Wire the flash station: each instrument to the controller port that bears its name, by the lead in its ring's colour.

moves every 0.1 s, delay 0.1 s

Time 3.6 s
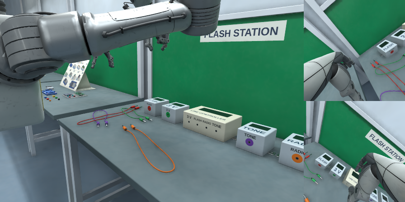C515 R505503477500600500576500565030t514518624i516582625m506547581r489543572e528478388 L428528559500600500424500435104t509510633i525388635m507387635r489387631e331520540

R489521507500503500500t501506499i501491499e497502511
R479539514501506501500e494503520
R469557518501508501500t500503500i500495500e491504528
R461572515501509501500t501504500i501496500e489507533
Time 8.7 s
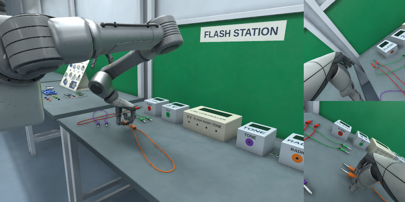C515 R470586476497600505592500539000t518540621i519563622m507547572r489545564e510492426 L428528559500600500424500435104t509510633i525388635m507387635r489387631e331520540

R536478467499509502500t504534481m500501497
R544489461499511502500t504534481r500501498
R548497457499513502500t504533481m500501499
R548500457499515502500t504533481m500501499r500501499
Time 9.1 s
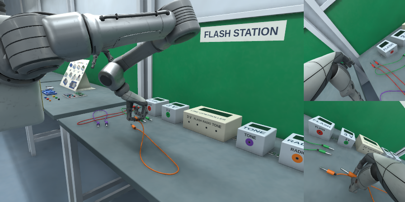C515 R486579462496600505597503525000t518541621i519563622m507548568r489546561e519484411 L428528559500600500424500435104t509510633i525388635m507387635r489387631e331520540

R548500457499515502500t504533481
R548499457500516502500t504533481
R548500457500516502500t504533481
R548500457500516502500t504533481e509494447
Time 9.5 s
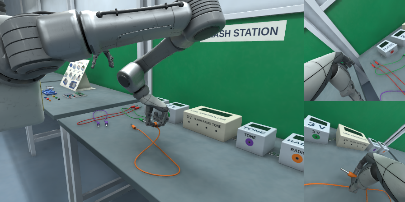C515 R506579445493600506600507503000t518541621i519563622m507548568r489546560e529482387 L428528559500600500424500435104t509510633i525388635m507387635r489387631e331520540

R548500457500517503500t504533481
R548499457500517503500t504533481
R549500457500517502500t504533481
R549500457500517502500t504533481
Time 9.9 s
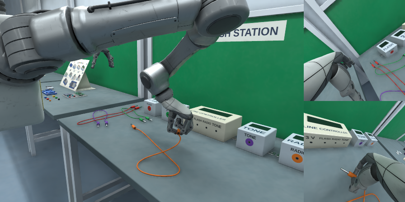C515 R527579427490599508597511479000t518541621i519563622m507548568r489546560e532480363 L428528559500600500424500435104t509510633i525388635m507387635r489387631e330520540

R548500457500517502500t504533481
R548499457501517502500t504533481
R547499458501517502500t504533481e493499467
R547500458501516502500t504533481e493499472
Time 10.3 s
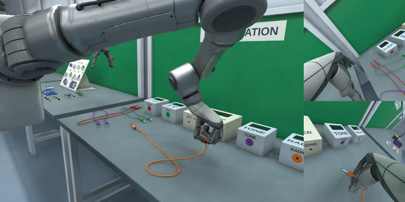C515 R547579410489599511588515456000t518541621i519563622m507548568r489546560e530480343 L428528559500600500424500435104t509510633i525388635m507387635r489387631e331520540

R548499458501515501500t504533481e493501475
R548500457501515501500t504533481e494504478
R547500458502514501500t504533481i508467475e495505483
R547499458502513501500t504533481
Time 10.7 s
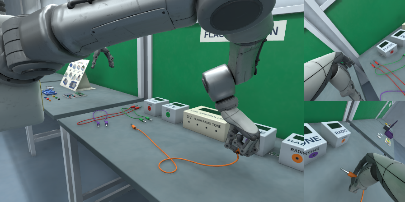C515 R568580392489598515576518438000t518541621i519563622m507548568r489546560e527480332 L428528559500600500424500435104t509510633i525388635m507387635r489387631e331520540

R543499461501511501500t504533481
R535499468501509500500t504533481
R526499477501506499500t504533481
R516499485500504499500t504533481
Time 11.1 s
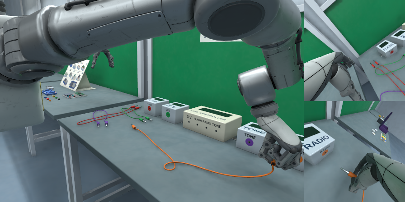C515 R585580378490598519565521427000t518541621i519563622m507548568r489546560e526483327 L429528559500600500424500435104t509510633i525388635m507387635r489387631e331520540

R508499492t504533481
R503499496500501500500t504533481
Rt504533481
Rt504533481
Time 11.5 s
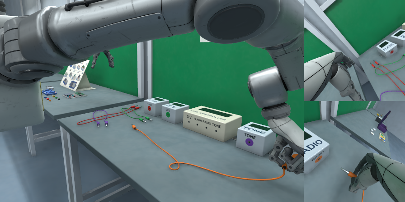C515 R589580375490598519563521426000t518541621i519563622m507548568r489546560e526484326 L429528559500600500424500435104t509510633i525388635m507387635r489387631e331520540

R499499500500500499500t504533481
Rt504533481
Rt504533481
R503502504t504533481
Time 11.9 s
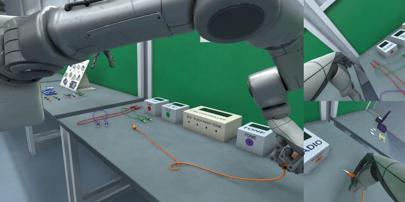C515 R589580375491598519563521426000t518541621i519563622m507548568r489546560e526484326 L429528559500600500424500435104t509510633i525388635m507387635r489387631e331520540

R510508511t503533481
R517513518t503533481
R523514522t503533481
R523510522t503533481
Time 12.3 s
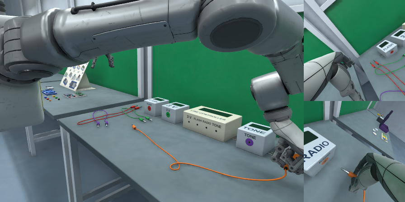C515 R594584380490598519563521426000t518541621i519563622m507548568r489546560e529487332 L428528559500600500424500435104t509510633i525388635m507387635r489387631e331520540

R520505519t503533481
R515502514t503533481
R510500510t503533481
R508499508t503533481
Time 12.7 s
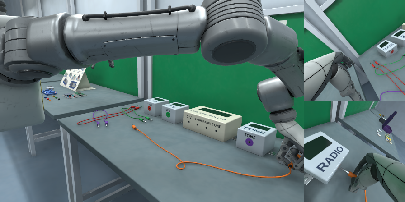C515 R602587388490598519563521426000t518541621i519563622m507548568r489546560e532493343 L429528559500600500424500435104t509510633i525388635m507387635r489387631e331520540

R508499507t503533481
R508499507t503533481
R508499507t503533481
R509499508t503533481
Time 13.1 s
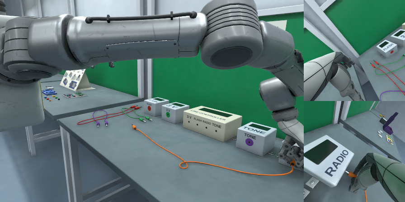C515 R606587390491598519563521426000t518541621i519563622m507548568r489546560e533495347 L428528559500600500424500435104t509510633i525388635m507387635r489387631e331520540

R510499508t503533481
R510499508t503533481i508467475
R510500508t504534480i508467476
R507500506t504534480
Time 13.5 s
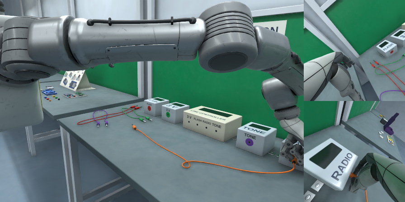C515 R609587393491598519563521425000t518541621i519563622m507548568r489546560e534498352 L428528559500600500424500435104t509510633i525388635m507387635r489387631e331520540

R506499504t504534480
R506499504t504534480
Rt504534480
Rt504534480
Rt504534480
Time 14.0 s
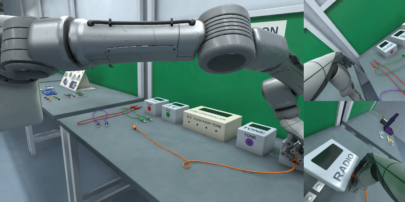C515 R609586393491598519563520425000t518541621i519563622m507548568r489546560e534498353 L428528559500600500424500435104t509510633i525388635m507387635r489387631e331520540

Rt504534480
R503500502t504534480
R500500499t504534480
R498500498t504534480
Rt504534481
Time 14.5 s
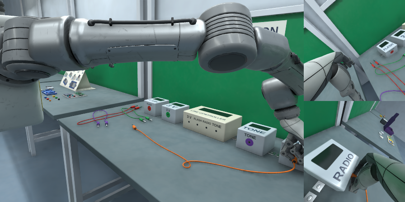C515 R609586393491598520563521425000t518541621i519563622m507548568r489546560e534498352 L428528559500600500424500435104t509510633i525388635m507387635r489387631e331520540

Rt504533481
Rt504533481
Rt504533480
Rt502518492i504481490
Rt500500501i500499500
Rt500499500i500501500
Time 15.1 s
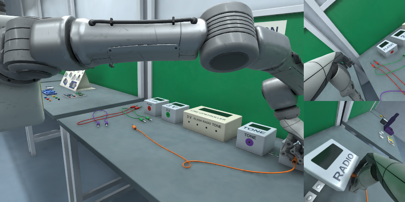C515 R609586393491598520563521425000t518541621i519563622m507548568r489546560e534497352 L428528559500600500424500435104t509510633i525388635m507387635r489387631e331520540

R499500500
Rt500500499i500500499
Ri500501500
Rt500498500i500502500
Ri500502500
R497492496t500498500e501495501
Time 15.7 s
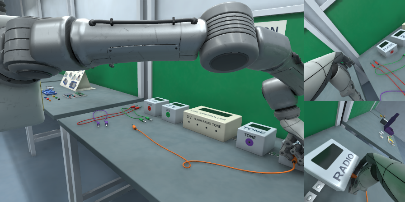C515 R609587393491598519563521426004t518537621i519567622m507548568r489546560e534497352 L428528559500600500424500435104t509510633i525388635m507387635r489387631e331520540

R494479492e499485493
R484470490500499500500t500498500m500499504r500499504e495476481
R468468491500497500500t500497501i500501501m500498507r500499506
R455475501499494500500m500498508r500499506
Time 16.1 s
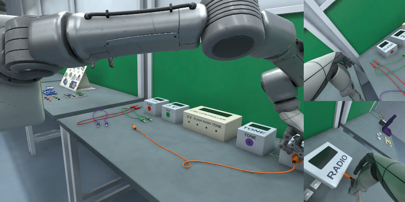C515 R605578391491598519564520426006t517535621i519568622m507548570r489546562e533491347 L429528559500600500424500435104t509510633i525388635m507387635r489387631e331520540

R449488519498490500500m500500507r500499506
R448498534498488499500t500499501m500501505r500499505
R448502540498487499500m500501504r500499504
R448502541498486499500t500499500r500499502e502493516
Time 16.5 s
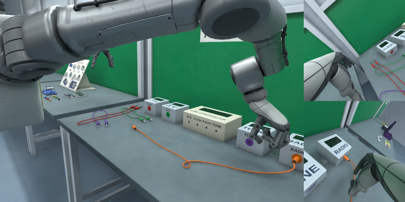C515 R584574399491598516575517436008t517533622i519569623m507547578r489544570e530482339 L428528559500600500424500435104t509510633i525388635m507387635r489387631e331520540

R448502539499485499500i499500500e503494520
R448502539499484499500e503494522
R448502539499484499500
R449502539499483498500
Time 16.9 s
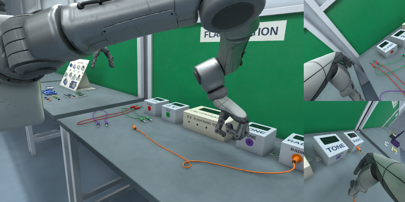C515 R562575415491599512587514453009t517533622i518569623m507547580r489543571e530479346 L428528559500600500424500435104t509510633i525388635m507387635r489387631e331520540

R449502538499483498500
R448502539499483498500
R449502538499483498500
R449503538499483498500e499500547
